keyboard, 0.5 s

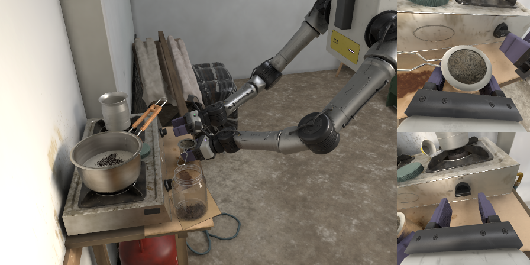R -131 750 1324, -96 23 -14, -14 1 99, 56. L -79 778 1189, -89 39 23, 25 0 97, 64. Base. Camera 823, -3 51 86, 100 5 0

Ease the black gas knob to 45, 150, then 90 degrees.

R> d68 r31 w69 i2 q3 l8 L> a14 r2 w64 x8
